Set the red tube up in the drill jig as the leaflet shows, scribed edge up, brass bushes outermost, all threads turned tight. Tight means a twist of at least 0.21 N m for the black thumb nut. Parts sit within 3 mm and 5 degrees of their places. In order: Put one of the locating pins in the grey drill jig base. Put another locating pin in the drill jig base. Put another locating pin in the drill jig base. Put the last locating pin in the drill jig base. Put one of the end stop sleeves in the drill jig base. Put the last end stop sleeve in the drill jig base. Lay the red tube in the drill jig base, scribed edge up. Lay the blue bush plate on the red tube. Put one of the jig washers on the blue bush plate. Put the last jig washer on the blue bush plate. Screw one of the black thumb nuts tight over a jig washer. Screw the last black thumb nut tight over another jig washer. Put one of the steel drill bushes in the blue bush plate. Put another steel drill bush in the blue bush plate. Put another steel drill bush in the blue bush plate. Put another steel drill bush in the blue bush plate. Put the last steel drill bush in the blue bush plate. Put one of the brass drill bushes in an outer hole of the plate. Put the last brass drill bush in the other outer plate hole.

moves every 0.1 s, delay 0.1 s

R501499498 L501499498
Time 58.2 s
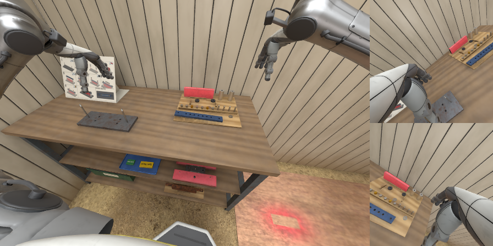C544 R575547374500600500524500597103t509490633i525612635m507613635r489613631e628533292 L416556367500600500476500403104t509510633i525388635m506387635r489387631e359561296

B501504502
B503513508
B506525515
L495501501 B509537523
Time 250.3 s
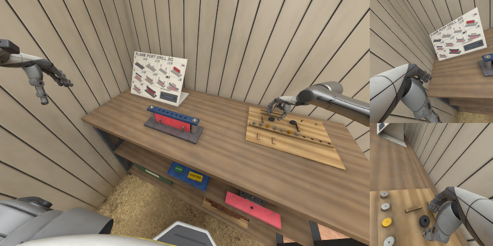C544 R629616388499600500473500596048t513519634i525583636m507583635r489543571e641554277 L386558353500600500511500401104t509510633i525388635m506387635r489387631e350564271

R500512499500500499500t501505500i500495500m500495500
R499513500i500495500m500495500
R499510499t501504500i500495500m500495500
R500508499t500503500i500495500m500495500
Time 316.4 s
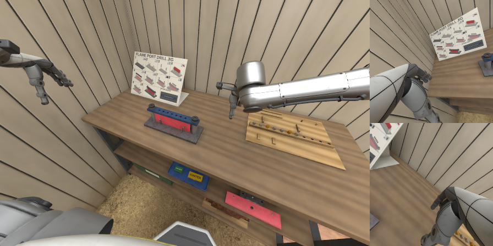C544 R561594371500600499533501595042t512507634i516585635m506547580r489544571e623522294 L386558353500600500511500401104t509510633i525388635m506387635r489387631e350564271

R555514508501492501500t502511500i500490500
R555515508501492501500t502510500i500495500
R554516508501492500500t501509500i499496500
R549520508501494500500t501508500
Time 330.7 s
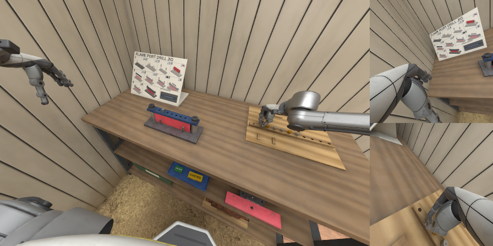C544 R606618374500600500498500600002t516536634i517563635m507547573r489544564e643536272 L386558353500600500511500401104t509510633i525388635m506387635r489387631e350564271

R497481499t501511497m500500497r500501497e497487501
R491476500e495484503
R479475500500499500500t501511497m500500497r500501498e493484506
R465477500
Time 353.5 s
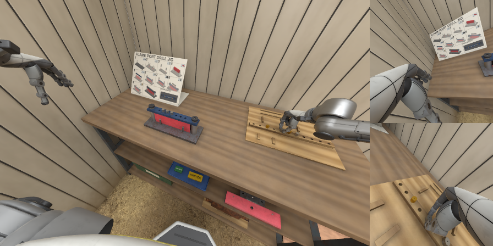C544 R629619364500600500507500600004t516536634i517565636m507547580r489543571e648534259 L386558353500600500511500401104t509510633i525388635m506387635r489387631e350564271

Rt500504499i501496498r500500499
Rt501508498i502492497m500500497r500500497
Rt501510497i502491497
R500497499t501510497m500500496r500500497
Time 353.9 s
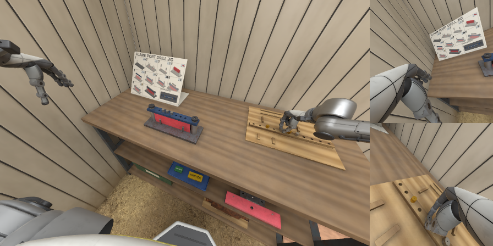C544 R629619364500600500507500600002t516536634i518563635m507547577r489544569e648534259 L386558353500600500511500401104t509510633i525388635m506387635r489387631e350564271

R500494499t501510497i501491497m500500497r500500497
R500489499t501509497m500500497r500500497
R500486499t501510497i501490497m500500497r500500497
R496481499t501510497m500500497r500501497
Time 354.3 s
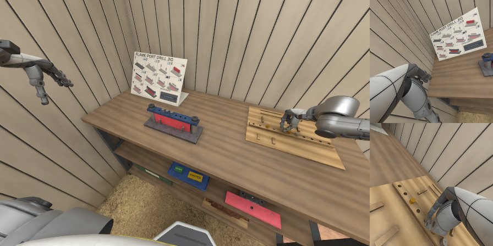C544 R629616364500600500507500600002t516537634i517563635m507547574r489544565e648532258 L386558353500600500511500401104t509510633i525388635m506387635r489387631e350564271

R490475500t501510497m500500497r500501497
R478473500500499500500t501510497m500500497r500501497
R462476502
R450481502499498500500t501510497m500501497r500501498e491491517
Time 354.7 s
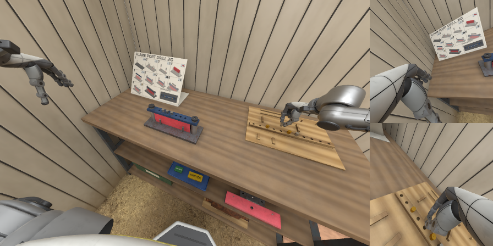C544 R620606365500600501506499600002t516537634i517563635m507547570r489545561e647528259 L386558353500600500511500401104t509510633i525388635m506387635r489387631e350564271

R445486503500497500500e489492522
R443490503500497500500
R442491503500497500500
R442491502500496501500
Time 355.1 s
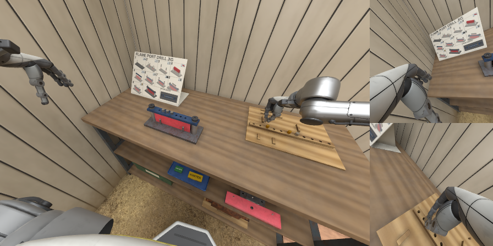C544 R596601366501600500502500600002t516537634i517563635m507548568r489546560e643525268 L386558353500600500511500401104t509510633i525388635m506387635r489387631e350564271

R443492502500496501500e482496530
R444492502500496500500e479494532
R443492503500496500500e477495533
R443492503500496501500e475497533
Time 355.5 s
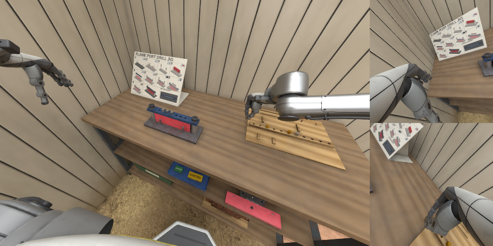C544 R571598368500600500496500600002t516537634i517563635m507548568r489546560e634524281 L386558353500600500511500401104t509510633i525388635m506387635r489387631e350564271

R443491502500496501500e471495533
R444491502500496500500
R444491502500496500500
R444492502500497500500
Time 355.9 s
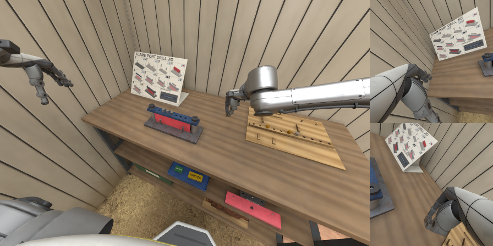C544 R547594369500600500491500600002t516537634i517563635m507548568r489546560e622521295 L386558353500600500511500401104t509510633i525388635m506387635r489387631e350564271

R444491502501497501500e462496529
R443491502501496501500e459493527
R444491503500496500500
R444491502500497500500
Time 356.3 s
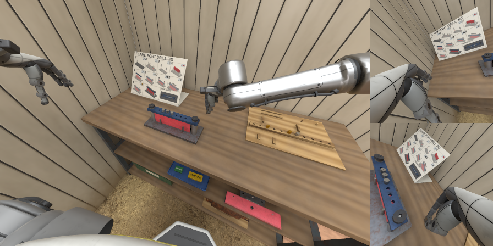C544 R522591371500600500486500599002t516537634i517563635m507548568r489546560e605519306 L386558353500600500511500401104t509510633i525388635m506387635r489387631e350564271

R444492502501498501500
R445493502501498501500e453499519
R448496502501498500500e453498516
R457501501
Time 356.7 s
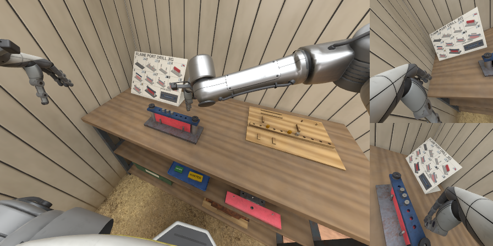C544 R499589372500600500483500599002t516537634i517563635m507548568r489546560e585518314 L386558353500600500511500401104t509510633i525388635m506387635r489387631e350563271

R471509500
R486510500
R496505499
hold
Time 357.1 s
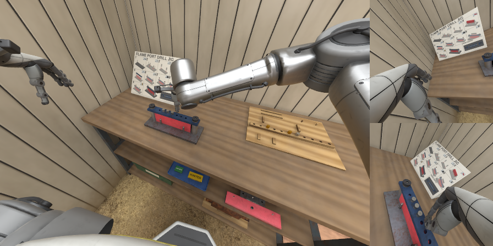C544 R490592373500600500483500598002t516537634i517563635m507548568r489546560e578521317 L386558353500600500511500401104t509510633i525388635m506387635r489387631e350563271

hold
hold
hold
R501500499
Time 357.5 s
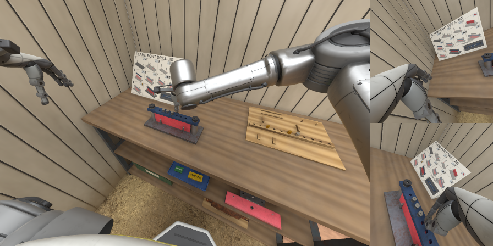C544 R490592373500600501483499598002t516537634i517563635m507548568r489546560e578521317 L386558353500600500511500401104t509510633i525388635m506387635r489387631e350563271

R502502499
R502503499500500501500
R501504498
R501505498
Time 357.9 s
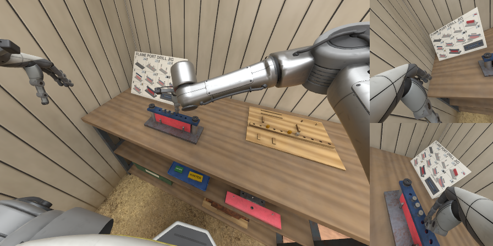C544 R491594373499600500483499598002t516537634i517563635m507548568r489546560e579522317 L386558353500600500511500401104t509510633i525388635m506387635r489387631e350563271

R501505498501500501500
R501504499
R501503499
R501503499
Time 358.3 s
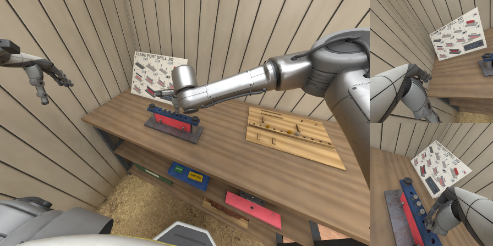C544 R491596373498600501483499598002t516537634i517563635m507548568r489546560e579524318 L386558353500600500511500401104t509510633i525388635m506387635r489387631e350563271

R501503498
R501503498
R501503499
R501503499
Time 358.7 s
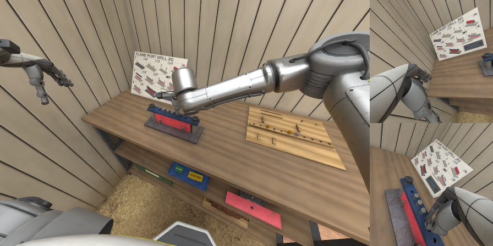C544 R491598373498600501483499598002t516537634i517563635m507548568r489546560e579525318 L386558353500600500511500401104t509510633i525388635m506387635r489387631e350563271

R501504499
R501504499
hold
hold
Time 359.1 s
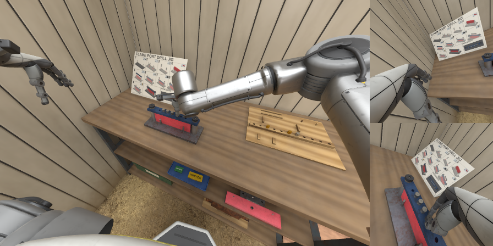C544 R491599373499600501483499598002t516537634i517563635m507548568r489546560e579527319 L386558353500600500511500401104t509510633i525388635m506387635r489387631e350563271

hold
Rt501505499i501495499
R501500499500501500500t500501500i500500501
Rt500499500i500501500
hold
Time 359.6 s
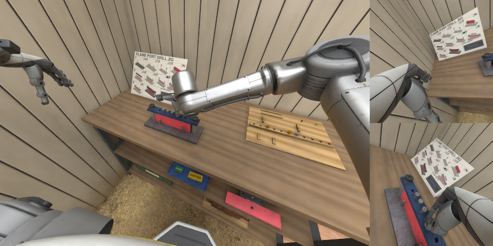C544 R491599373498600501483499599004t516535634i518564636m507548568r489546560e579527319 L386558353500600500511500401104t509510633i525388635m506387635r489387631e350563271

R501500499t500500499i500501499
Rt500499500i500502500
R501497499t499495500i499506500m500500501r500500501
R500495498t498490500i498512500m500498504r500498505
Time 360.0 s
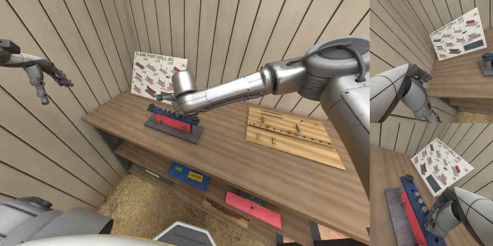C544 R491599373499600501483499599007t516533634i517566635m507548568r489546560e579526319 L386558353500600500511500401104t509510633i525388635m506387635r489387631e350563271

R500491498t499492500i499510500m500499508r500499506
R502486498t499496500i499505500m500500505r500499506e497490498
R508483498m499500507r500499506e504485495
R517483497i500499500m500500502e512488494
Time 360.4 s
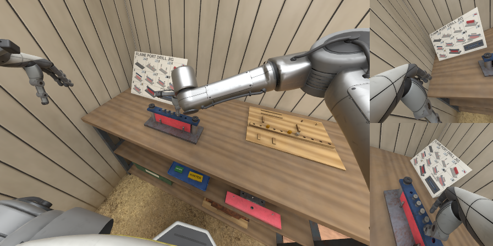C544 R492594373499600501484499599019t515526634i516576635m507547576r489544568e580522317 L386558353500600500511500401104t509510633i525388635m506387635r489387631e350563271

R533488496500501500500m500500502r500500503e526493491
R546495494500502500500m500500502e537496487
R554500494500503500500
R555503493499503500500m500500502
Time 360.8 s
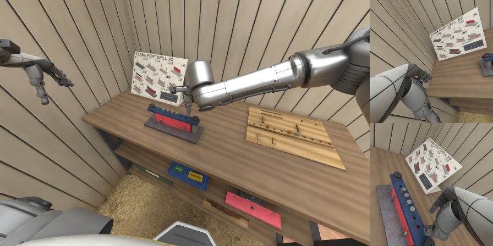C544 R509591371499600502486498599018t515526634i516575635m507546579r489544571e595520311 L386558353500600500511500401104t509510633i525388635m506387635r489387631e350563271

R555505493499503500500
R555505493499503500500m500501501e540502478
R556504493499504499500e537500476
R556504493499504499500e536501474
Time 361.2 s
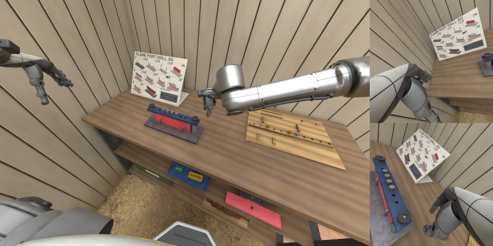C544 R532594368499600501491499600019t515526634i516575635m507547580r489544571e613521302 L386558353500600500511500401104t509510633i525388635m506387635r489387631e350564271

R555505493499504500500e534503473
R555505494500504500500e533503471
R555504494500504499500
R556504493499504499500
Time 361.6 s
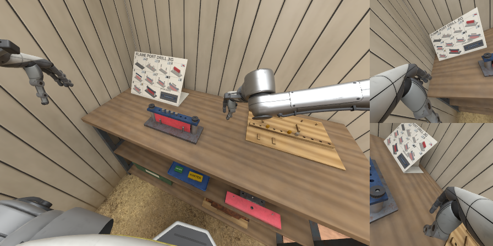C544 R556596366499600501497499600019t515526634i516575635m507547580r489544571e628523289 L386558353500600500511500401104t509510633i525388635m506387635r489387631e350564271

R556504493499504500500
R555505493500504500500e524502468
R556505493500505500500e520500469
R555504493500505499500
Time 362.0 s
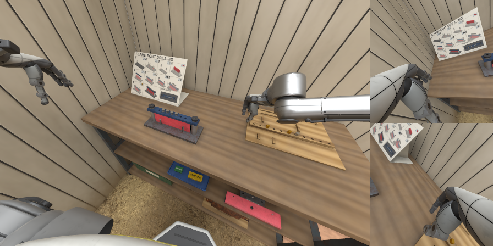C544 R579598364499600500503500600019t515526634i516575635m507547580r489544571e639523274 L386558353500600500511500401104t509510633i525388635m506387635r489387631e350564271

R556505493500504499500
R556505494500504500500
R556504494500504500500
R555504493500504500500e509499476
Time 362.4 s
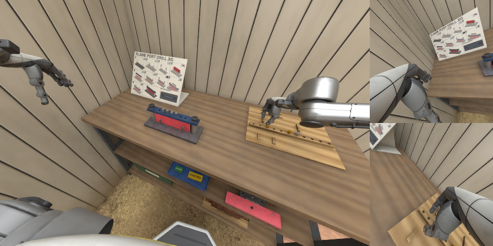C544 R603600361499600500509500600019t515526634i516575635m507547580r489544571e646525261 L386558353500600500511500401104t509510633i525388635m506387635r489387631e350564271

R555504493500503499500
R555504493500503499500
R555506493500503500500
R554508493500503500500
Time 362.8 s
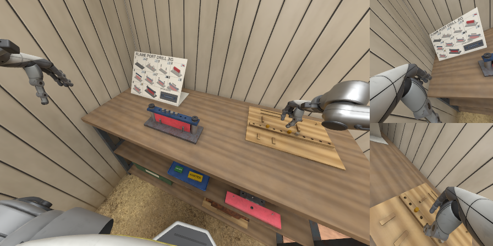C544 R626603359499600500513500599019t515526634i516575635m507547580r489544571e649525252 L386558353500600500511500401104t509510633i525388635m506387635r489387631e350564271

R549513494e503503492
R542517495500501499500
R528520496
R515519497500501500500
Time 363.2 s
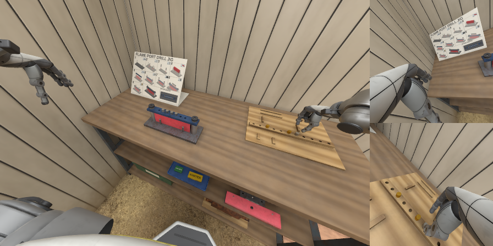C544 R643610357500600499515501599019t515526634i516575635m507547580r489544571e650528249 L386558353500600500511500401104t509510633i525388635m506387635r489387631e350564271

R505511499
R501504499
hold
hold
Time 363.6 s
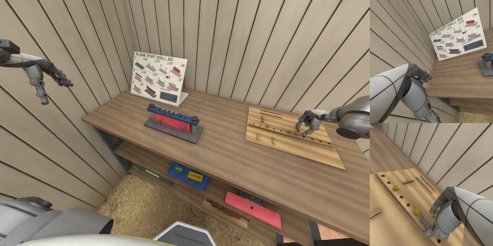C544 R645613357499600500515501599019t515526634i516575635m507547580r489544571e650529250 L386558353500600500511500401104t509510633i525388635m506387635r489387631e350564271

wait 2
R499499499
hold
R499499500
hold
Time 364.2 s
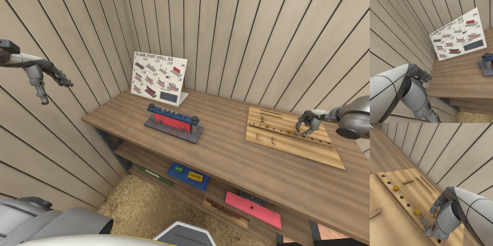C544 R645613357500600500516500599019t515526634i516575635m507547580r489544571e650529250 L386558353500600500511500401104t509510633i525388635m506387635r489387631e350564271

hold
hold
R500505498t500503500i500497500
R500510498t501504500i500495500
R500512498501500499500
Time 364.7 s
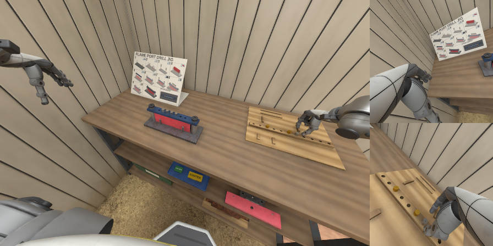C544 R645615357499600499516501599017t515527634i516574635m507547580r489544571e650530250 L386558353500600500511500401104t509510633i525388635m506387635r489387631e350564271

R500509499t501503500i500495500
R500507498t500503500i500495500
R500504499t500503500i500495500
Rt500503500i500495500
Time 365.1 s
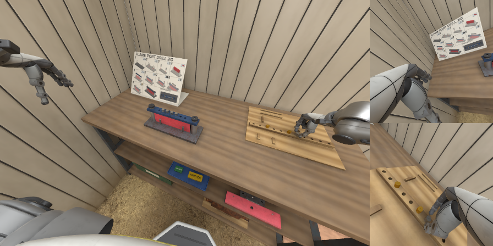C544 R644619357500600500516500599010t515531634i516568635m507547580r489544571e651532250 L386558353500600500511500401104t509510633i525388635m506387635r489387631e350564271

Rt501503500i501495500
Rt501503500i501495500
Rt501503500i501495500
Rt500501500i500497499
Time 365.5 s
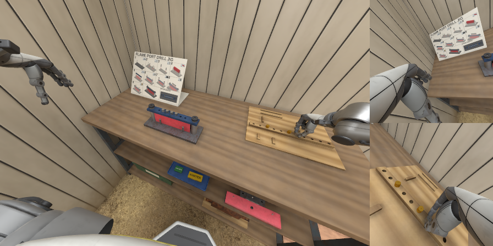C544 R645619357500600500516500599005t516534634i517563636m507547580r489544571e651533251 L386558353500600500511500401104t509510633i525388635m506387635r489387631e350564271

Rt500505498i501493497m500500499r500500499
Rt501509497i502489496m500500496r500500497
Rt501511497i502489496
R500496498t501511497m500500497r500500497
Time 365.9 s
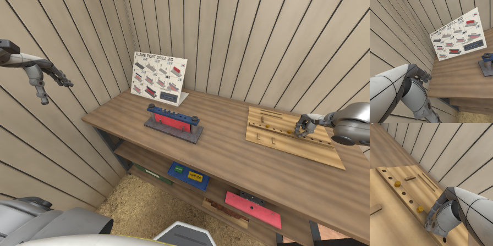C544 R645619357500600500516500599003t516535634i518562635m507547577r489544569e651533250 L386558353500600500511500401104t509510633i525388635m506387635r489387631e350564271

R500492498t500510497m500500497r500500497
R500487499t501510497m500500497r500500497
R499483499t501510497m500500497r500500497
R493478500t501510497m500500497r500501497
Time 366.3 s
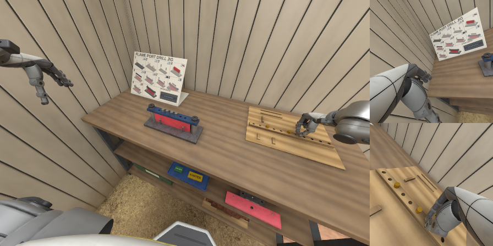C544 R645615357500600501516499599003t516535634i518562635m507548574r489544565e650530249 L386558353500600500511500401104t509510633i525388635m506387635r489387631e350564271

R485475500e497487500
R470474502500498500500t501510497m500500497r500501497e496487504
R456477503e495490509
R447484504499497500500t501510497m500500497r500501498
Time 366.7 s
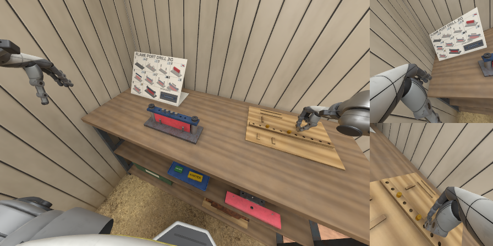C544 R635605358500600501514499599003t516535634i518562635m507548570r489545562e649526250 L386558353500600500511500401104t509510633i525388635m506387635r489387631e350564271

R444489504499496500500
R443492505500496500500
R444492504500496500500
R444492504500496501500e489495527
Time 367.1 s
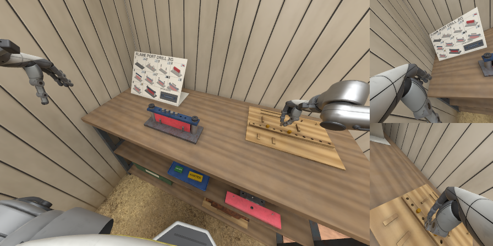C544 R612601360501600500509500600003t516535634i518562635m507548568r489546561e647525258 L386558353500600500511500401104t509510633i525388635m506387635r489387631e350563271

R444492504500496501500e487494529
R444492504500495501500e485496531
R444492504500495501500e483497532
R444492504500495500500e480497534
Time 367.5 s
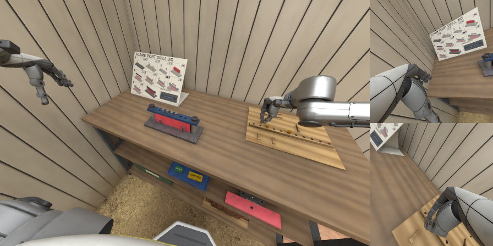C544 R588598362500600500503500600003t516535634i518562635m507548568r489546561e641523271 L386558353500600500511500401104t509510633i525388635m506387635r489387631e350564271

R444493504500495500500e478497535
R444492504500495500500e475496535
R444492503500495501500e473496534
R444492503500495501500e470496534
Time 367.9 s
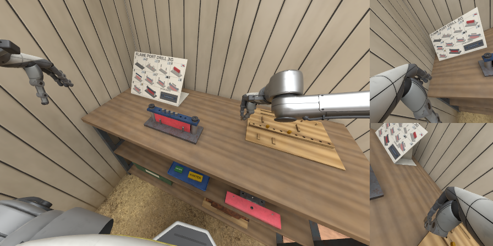C544 R564595364501600500496500600003t516535634i518562635m507548568r489546561e631521285 L386558353500600500511500401104t509510633i525388635m506387635r489387631e350564271

R445492504500496500500e467495534
R445492504501496500500e464496533
R444492504501496501500e463495530
R444492504500496501500e460496529
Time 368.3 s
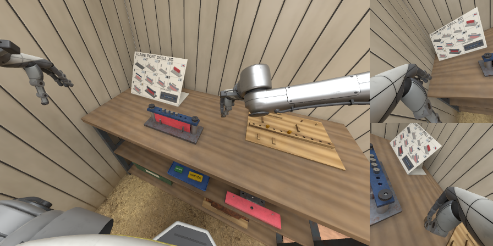C544 R539592366500600500489500599003t516535634i518562635m507548568r489546561e616518298 L386558353500600500511500401104t509510633i525388635m506387635r489387631e350564271

R445492503500496500500
R445491503501496500500
R445492504501497501500
R447495504500498501500e454499521
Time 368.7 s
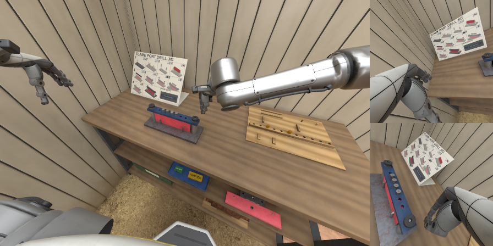C544 R516589368500600500484500599003t516535634i518562635m507548568r489546561e598517309 L386558353500600500511500401104t509510633i525388635m506387635r489387631e350563271

R451499503e455500518
R465506501501499500500e466506514
R480511500e480511510
R493508499e491507505
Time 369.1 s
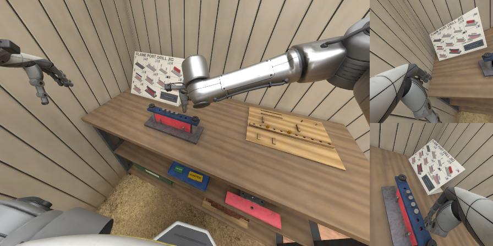C544 R498590370501600500482501598003t516535634i518562635m507548568r489546561e585519315 L386558353500600500511500401104t509510633i525388635m506387635r489387631e351563271

R499503499
hold
hold
hold
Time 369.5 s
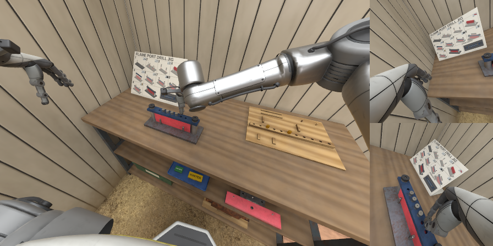C544 R496592370500600500482500598003t516535634i518562635m507548568r489546561e583519315 L386558353500600500511500401104t509510633i525388635m506387635r489387631e350563271

hold
R502499498
hold
hold
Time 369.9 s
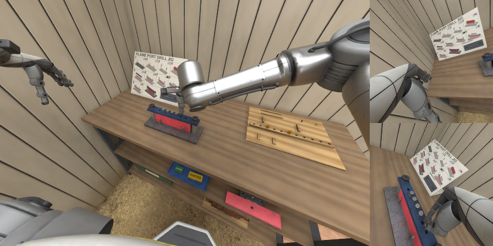C544 R496592370500600500482500598003t516535634i518562635m507548568r489546561e584519315 L386558353500600500511500401104t509510633i525388635m506387635r489387631e350563271

hold
R501499499
R501501499
R501503500
R501504500
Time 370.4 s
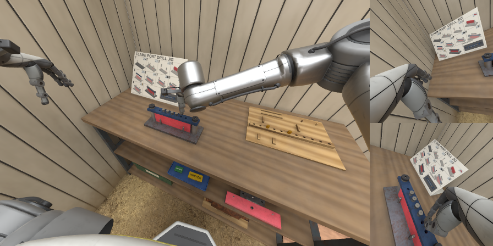C544 R496593370500600500482500598003t516535634i518562635m507548568r489546561e584520316 L386558353500600500511500401104t509510633i525388635m506387635r489387631e350563271

R501505500499500500500
R500505499
R500504499
R501503499
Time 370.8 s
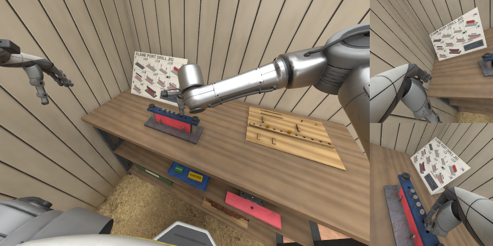C544 R496595371500600499482501598003t516535634i518562635m507548568r489546561e583522316 L386558353500600500511500401104t509510633i525388635m506387635r489387631e350563271

R501502499
R501502498
R501502498
R501503499
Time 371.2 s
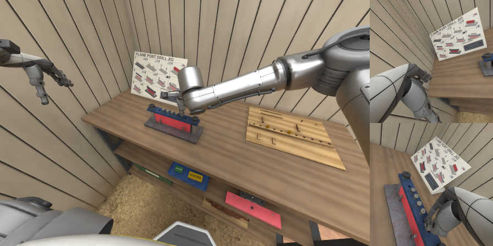C544 R496597370500600499482501598003t516535634i518561635m507548568r489546561e584523316 L386558353500600500511500401104t509510633i525388635m506387635r489387631e350564271

R501504499
R501504499
R501504499
R501503499
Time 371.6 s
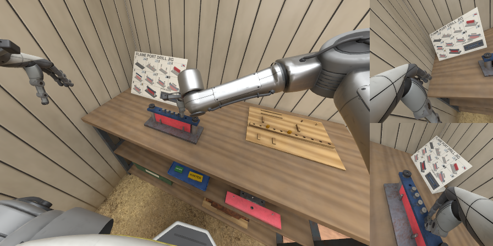C544 R496599371500600499482501598003t516535634i518561635m507548568r489546561e584524317 L386558353500600500511500401104t509510633i525388635m506387635r489387631e350563271

hold
hold
Rt502508498i501493498m500501500r500501500
R501499499500501500500t500503499i500498499r500501500
